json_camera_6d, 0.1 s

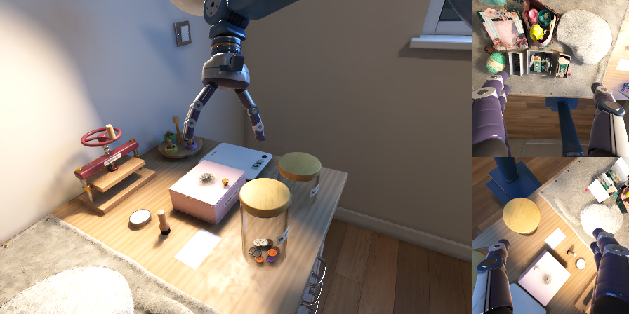R -21 -47 526, -2 100 3, -94 0 -35, 126, tips 0 -75 146, 12 74 147, -12 74 147. L -361 126 140, 3 84 54, 50 -48 72, 126, tips 0 75 145, 12 -74 147, -12 -74 147. Camera 522, -5 -85 -53
{"right": {"position": [-0.021, -0.047, 0.526], "rotation": [0.352, 0.036, -0.935, -0.936, -0.005, -0.352], "gripper": 0.126, "thumb": [0.000, -0.075, 0.146], "index": [0.012, 0.074, 0.147], "middle": [-0.012, 0.074, 0.147]}, "left": {"position": [-0.361, 0.126, 0.140], "rotation": [-0.866, -0.244, 0.437, 0.499, -0.481, 0.721], "gripper": 0.126, "thumb": [0.000, 0.075, 0.145], "index": [0.012, -0.074, 0.147], "middle": [-0.012, -0.074, 0.147]}}

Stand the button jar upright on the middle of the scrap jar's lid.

{"right": {"position": [0.022, -0.028, 0.549], "rotation": [0.108, -0.144, -0.984, -0.986, -0.143, -0.088], "gripper": 0.126, "thumb": [0.000, -0.075, 0.146], "index": [0.012, 0.074, 0.147], "middle": [-0.012, 0.074, 0.147]}, "left": {"position": [-0.360, 0.126, 0.140], "rotation": [-0.866, -0.244, 0.437, 0.499, -0.480, 0.721], "gripper": 0.126, "thumb": [0.000, 0.075, 0.145], "index": [0.012, -0.074, 0.147], "middle": [-0.012, -0.074, 0.147]}}
